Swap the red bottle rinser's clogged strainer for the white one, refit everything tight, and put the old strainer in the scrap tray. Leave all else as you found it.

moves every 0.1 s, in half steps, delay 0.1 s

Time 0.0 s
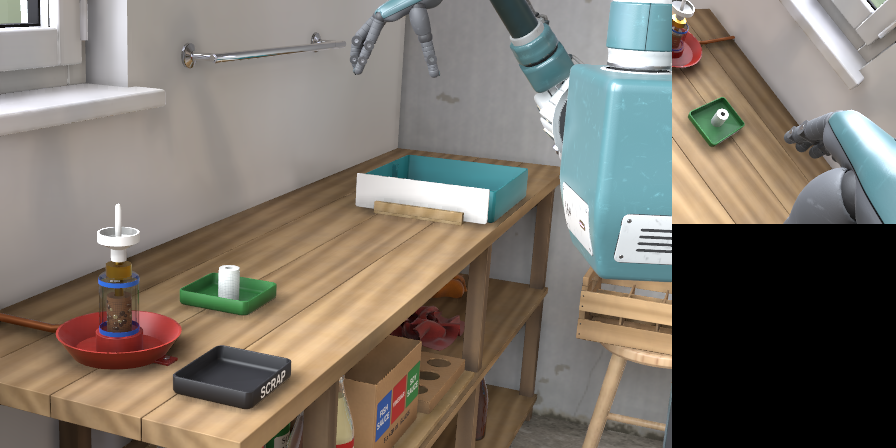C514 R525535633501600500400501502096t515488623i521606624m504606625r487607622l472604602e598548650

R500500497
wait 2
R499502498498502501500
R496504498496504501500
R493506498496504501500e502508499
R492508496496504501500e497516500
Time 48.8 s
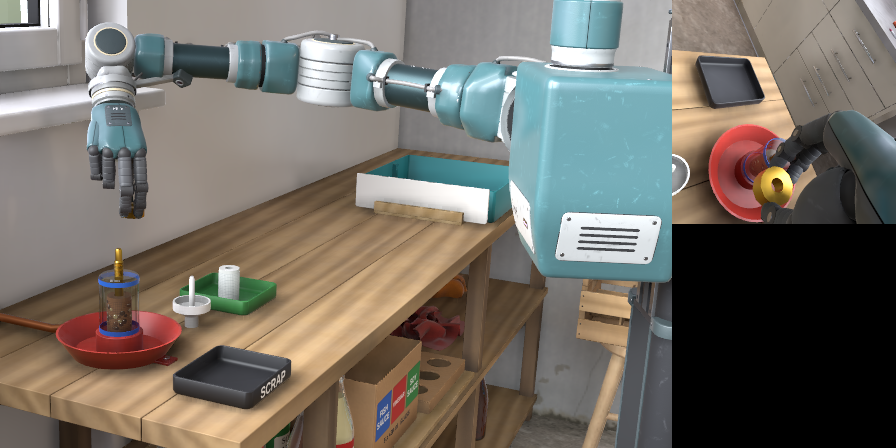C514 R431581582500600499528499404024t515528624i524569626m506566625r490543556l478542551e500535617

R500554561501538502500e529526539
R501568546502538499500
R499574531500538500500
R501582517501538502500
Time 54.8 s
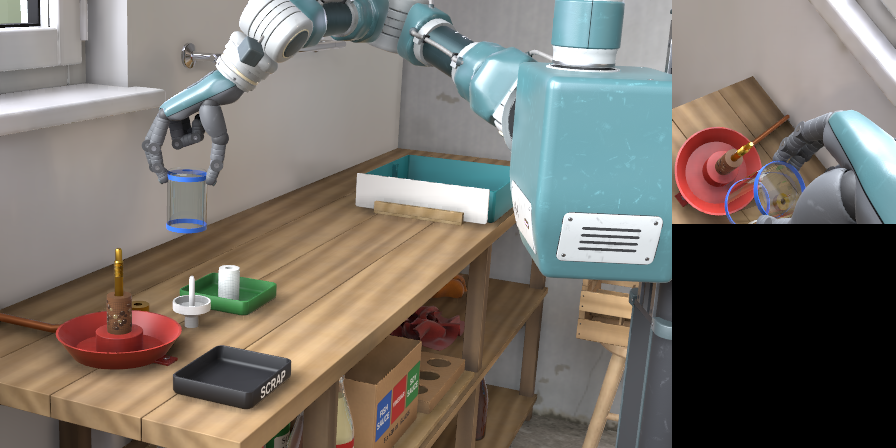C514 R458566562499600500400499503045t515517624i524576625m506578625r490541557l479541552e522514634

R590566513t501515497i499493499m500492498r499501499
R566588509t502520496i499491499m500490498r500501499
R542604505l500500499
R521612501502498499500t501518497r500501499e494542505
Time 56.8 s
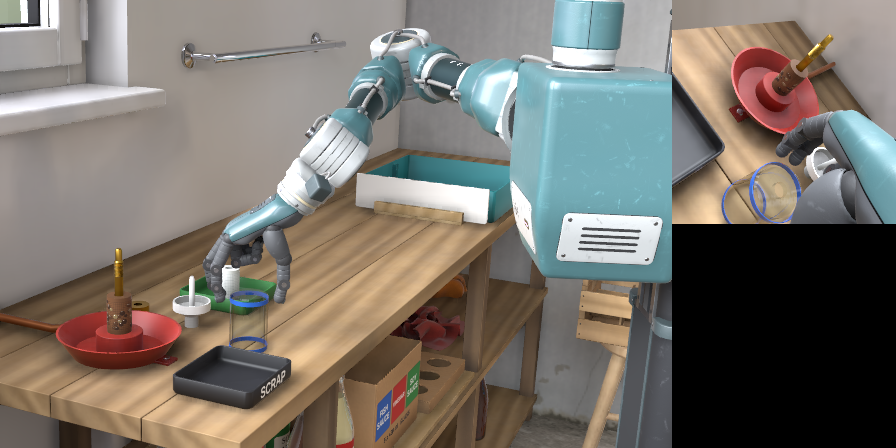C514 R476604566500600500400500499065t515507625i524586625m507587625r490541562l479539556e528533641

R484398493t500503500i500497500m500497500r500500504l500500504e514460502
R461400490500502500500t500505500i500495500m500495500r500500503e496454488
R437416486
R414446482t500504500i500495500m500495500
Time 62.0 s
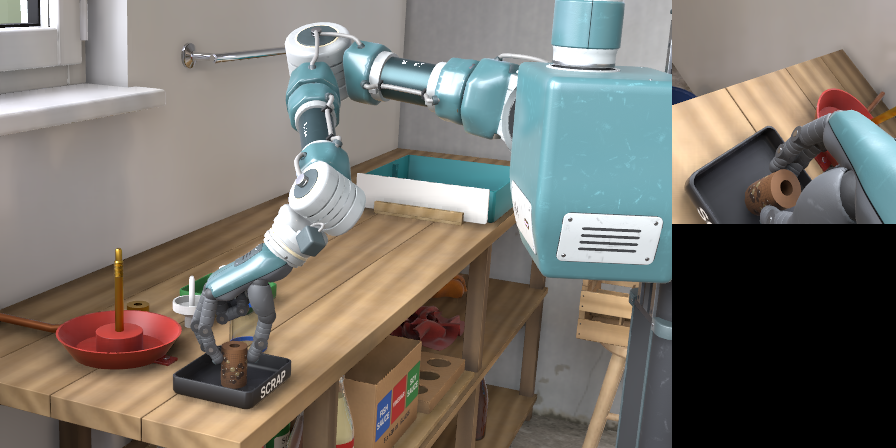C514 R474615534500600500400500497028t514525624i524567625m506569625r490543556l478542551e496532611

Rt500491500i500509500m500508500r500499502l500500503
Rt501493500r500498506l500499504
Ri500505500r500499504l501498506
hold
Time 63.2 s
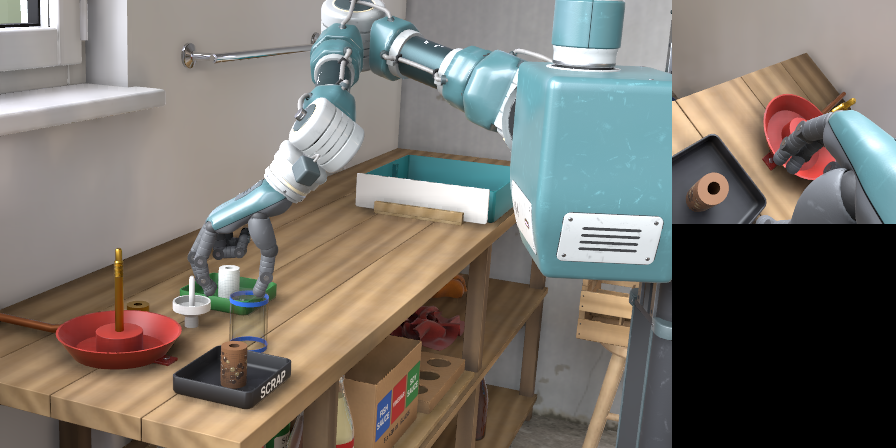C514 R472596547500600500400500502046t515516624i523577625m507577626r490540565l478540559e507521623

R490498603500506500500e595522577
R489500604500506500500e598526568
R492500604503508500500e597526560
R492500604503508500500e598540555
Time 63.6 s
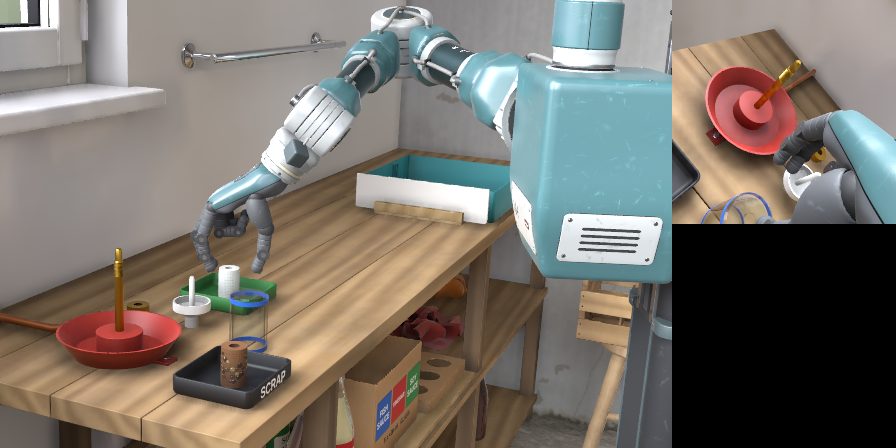C514 R470596569500600500400500507046t515516624i523577625m507577626r490540566l479539560e527524639

R492500604500506500500e596548543
R490502606500506500500
R490500606501506502500
R490500603503508500500
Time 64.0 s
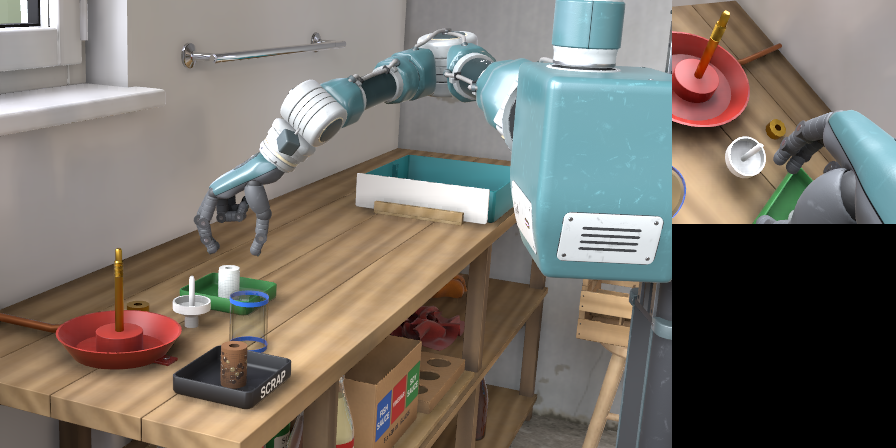C514 R467596591500600499401500511046t515516624i523577625m507577626r490540566l479539560e547533648

R492514599502508499500
R493534587500506500500
R496546565500506500500
R499548531
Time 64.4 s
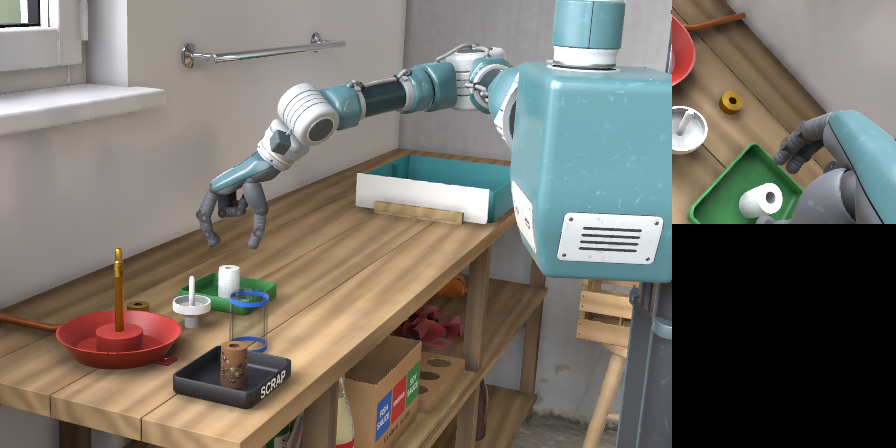C514 R465601611500600499401500516046t515516624i523577625m507577626r490540566l479539560e559538651

R501536507
R502516499501502502500
hold
hold
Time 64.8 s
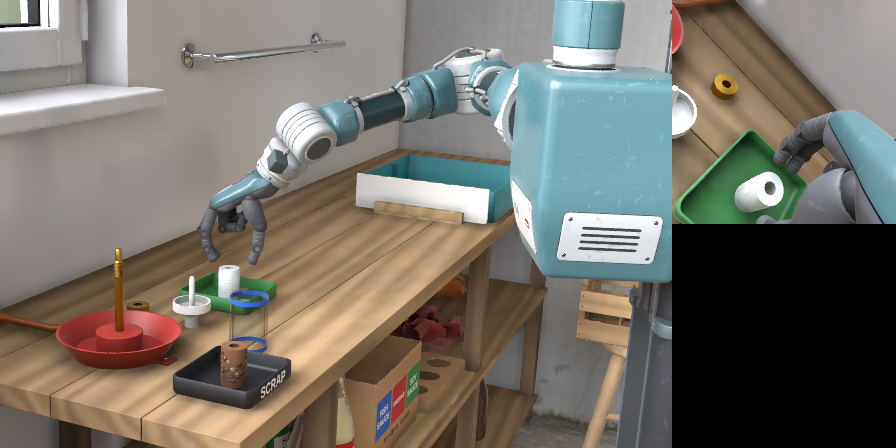C514 R464607614500600500402500518046t515516624i523577625m507577626r490540566l479539560e559540651

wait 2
R500500497
hold
R500498497
hold
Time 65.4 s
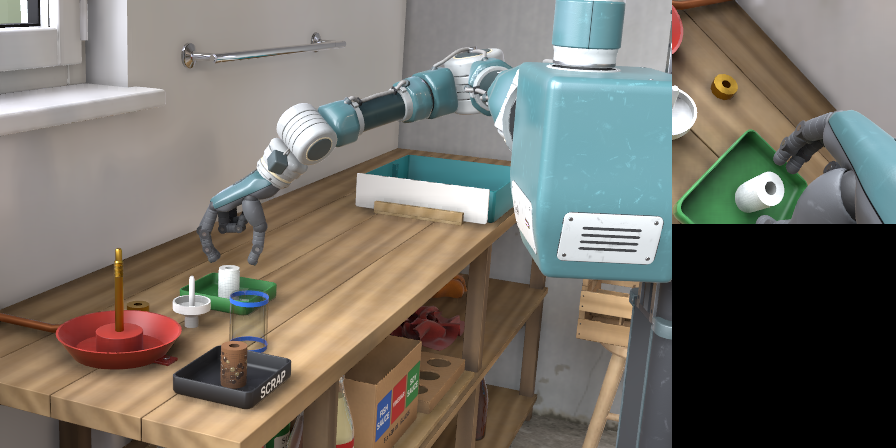C514 R464607614500600500402500518046t515516624i523577625m507577626r490540566l479539560e559540651

hold
hold
R497514500
R493528501
R494534499
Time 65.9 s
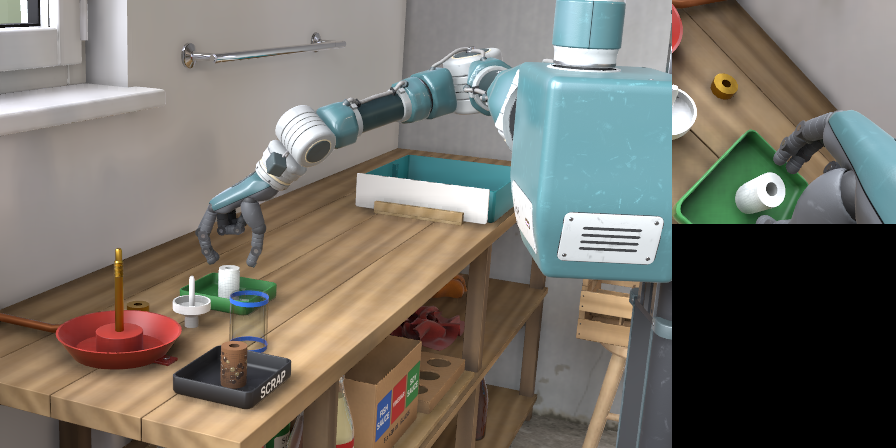C514 R464609614500600500402500518046t515516624i523577625m507577626r490540566l479539560e559539651

R499528498t500503500i500498500m500497500
R503516497500496500500t500508500i500492500m500491500
R503504497500494500500t500512500i500489500m500489500
Rt500506499i500498500m500497499l500500499
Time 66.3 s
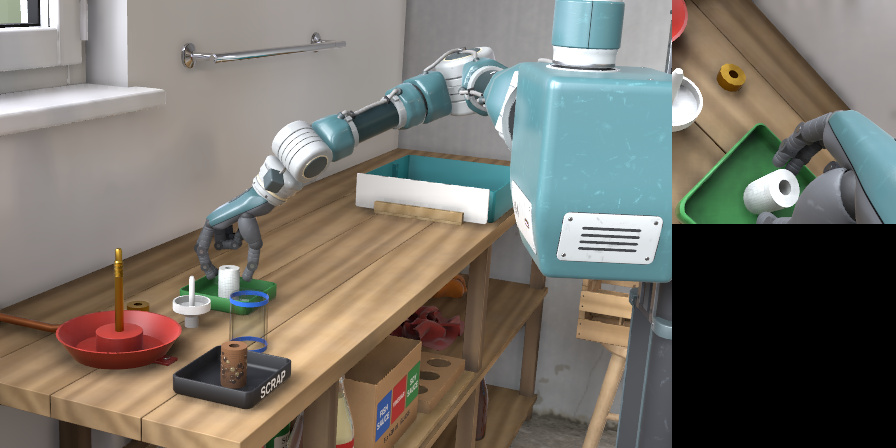C514 R463614614500600500401500516036t515521624i523572625m507572626r490540566l479539560e556540651

Rt500499500i501500500m500498499l500501500
Rt500498500i500497500m500499500
Rt500508499i500494499m500494499r500500499l500500499
Rt501519495i499491498m499491497r500500497l500500497
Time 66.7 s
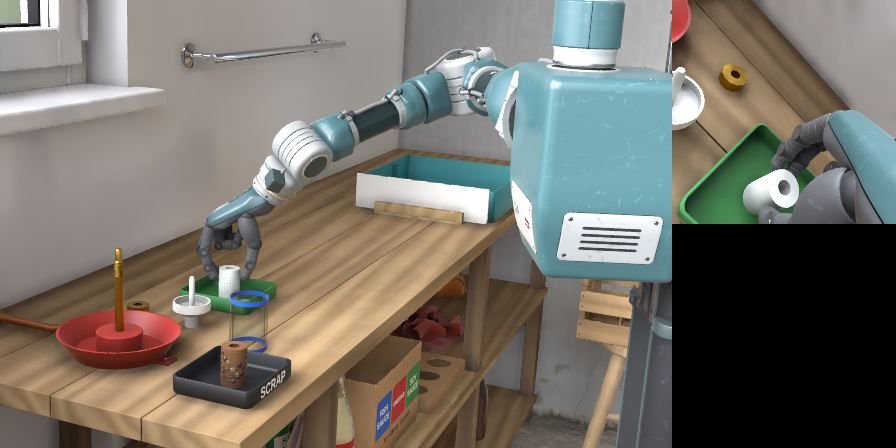C514 R463614614500600500401500516030t515523624i524568625m507568625r490540566l479540560e556540651

Rt500499500i500501500m499500500r500500501l500499500
R502474499501498502500t500506499i499496500m500496499r500501500l501500500
R500444497t501515496i499491498m500491497r500501498l501500499
R502412496500496500500t502524493i498488497m500488496r500500497
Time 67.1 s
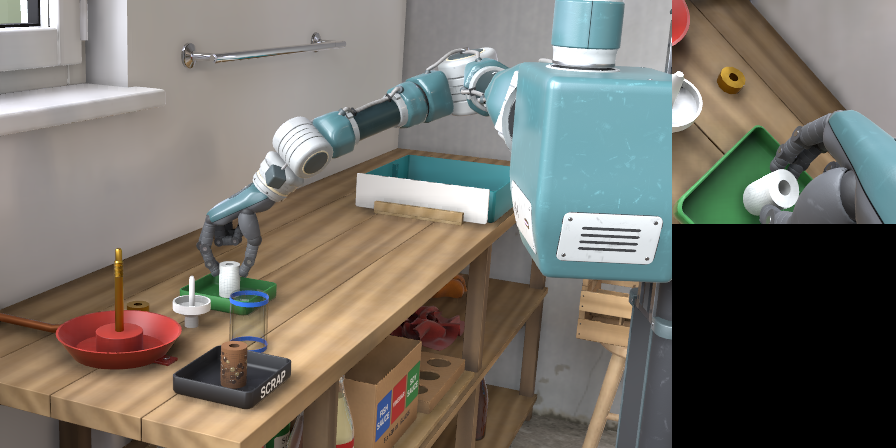C514 R463611614500600500401500515026t515526624i523566625m506566625r490540565l479539559e557540651

R502392496r500500497l501500497
R497384490500496500500t502524492i498488496m500488495r500500497
R491384479500496500500l500500498
R480396459500494500500r500500497l500500498
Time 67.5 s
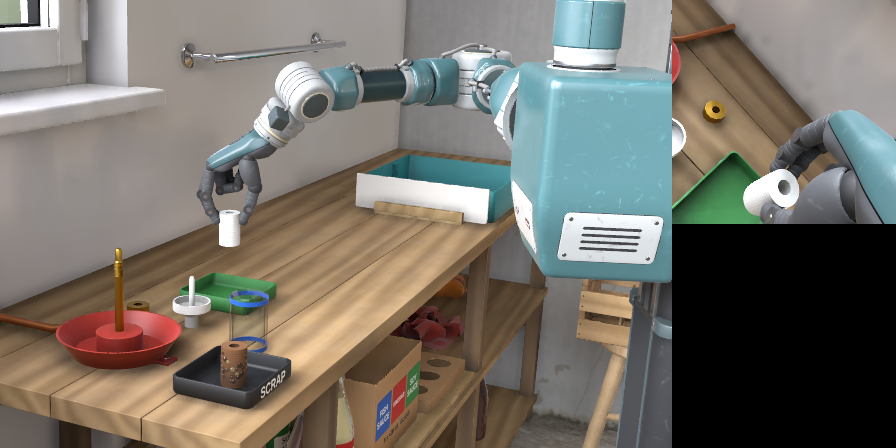C514 R463589613499600500401499512023t515527624i523565625m506565625r490540561l479539555e561539651

R468412438l500500498
R456442417500496500500r500501497l500501498e424448482
R448470403500496500500
R446488397500494500500
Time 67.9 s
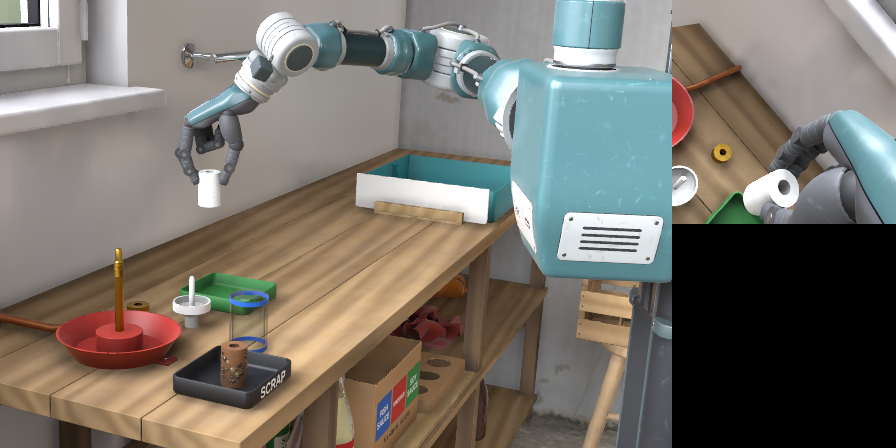C514 R455573600500600500400500509023t515527624i523565625m506565625r490541558l479540553e549531649

R447496396500494500500t501522493m499489496r500501499l500501499
R447498396
R447498396498496501500e410468442
R447498396498494501500t502521494i499489497r499501499l500501499e415470435
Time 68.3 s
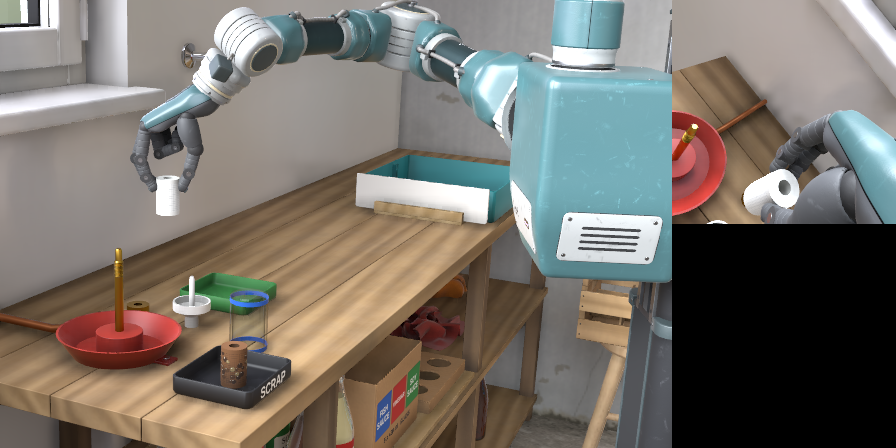C514 R444573578500600500400500506023t515527624i523565625m506565625r490542557l478541552e528522639

R448500400500494503500t502520494i499490497m500490496e420480433
R459512420501496502500e438494445
R475522446t501519495m500491497r500501499e457506463
R490520475t501519494e481504482
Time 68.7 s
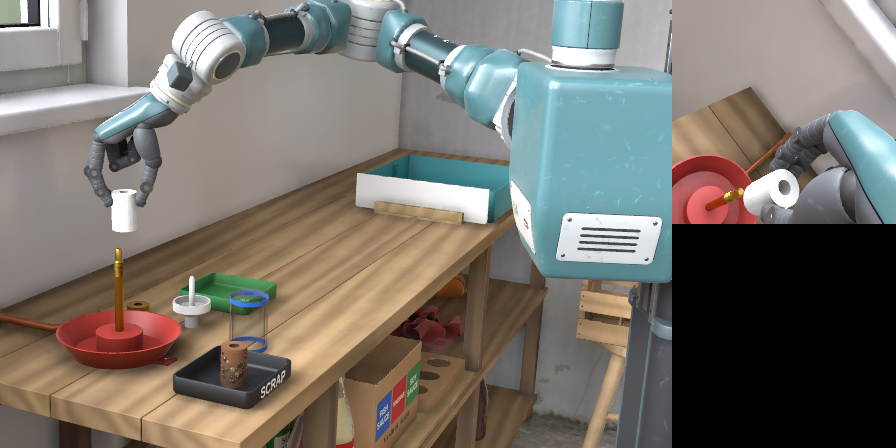C514 R434575559500600501400500502023t515527624i524565625m506565625r490542556l478542551e512517626

Rt501520494e495504497
R502498499
Rt502520494m500490496
hold
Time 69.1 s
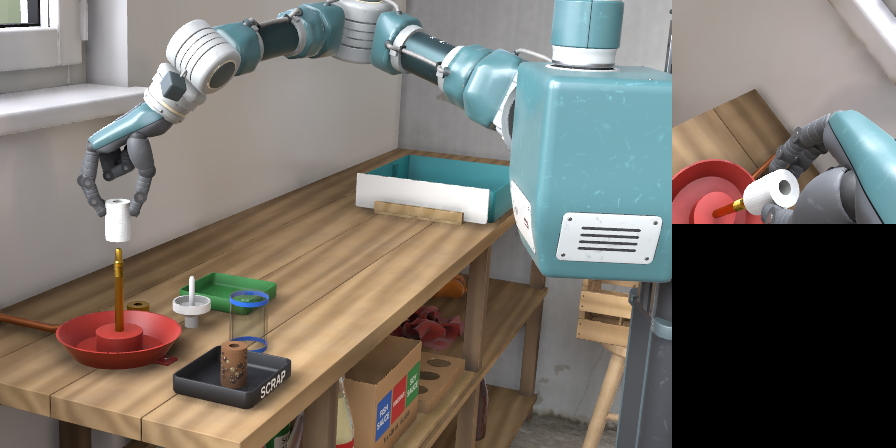C514 R433576558500600500400500502023t515527624i524565625m506566625r490543556l478542551e509518624

R503508497
R506518498
R506522498
R503520497
R502524499
